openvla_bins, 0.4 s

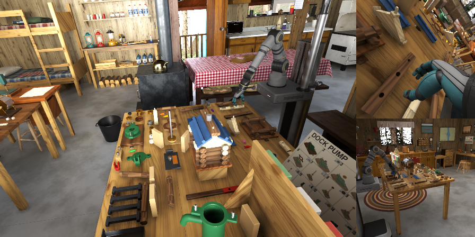R 458 -112 1476, 31 79 53, -93 36 1, 42, tips 13 12 105, 18 67 105, 4 66 106. Base. Camera 1545, -6 -87 -49

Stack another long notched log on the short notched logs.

109 109 165 137 200 191 133 128 128 128 128 128 128 128 128 128 128 128 128
